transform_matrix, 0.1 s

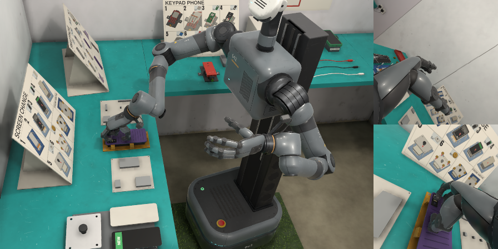R 614 -79 32, 1 1 -100, 93 -38 0, 21, tips 17 20 107, 26 71 106, 6 44 75, -13 41 67. L 390 318 381, 60 -79 10, -80 -60 -1, 96, tips 17 13 122, 29 -106 124, 6 -107 125, -18 -107 121. Base. Camera 854 1019 1164, -33 -66 -68, -92 39 7
right matrix: 0.377 0.926 0.005 0.614 0.926 -0.377 0.009 -0.079 0.011 0.002 -1.000 0.032; gripper: 0.021; thumb: 0.017 0.020 0.107; index: 0.026 0.071 0.106; middle: 0.006 0.044 0.075; ring: -0.013 0.041 0.067
left matrix: -0.066 -0.796 0.601 0.390 0.071 -0.605 -0.793 0.318 0.995 -0.010 0.096 0.381; gripper: 0.096; thumb: 0.017 0.013 0.122; index: 0.029 -0.106 0.124; middle: 0.006 -0.107 0.125; ring: -0.018 -0.107 0.121
base: 0.000 0.000 0.000

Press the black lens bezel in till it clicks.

right matrix: 0.375 0.927 -0.013 0.612 0.927 -0.375 0.007 -0.078 0.001 -0.015 -1.000 0.019; gripper: 0.022; thumb: 0.017 0.020 0.108; index: 0.026 0.072 0.110; middle: 0.006 0.044 0.074; ring: -0.013 0.040 0.066
left matrix: -0.064 -0.796 0.601 0.392 0.071 -0.605 -0.793 0.318 0.995 -0.008 0.095 0.380
base: 0.000 0.000 0.001
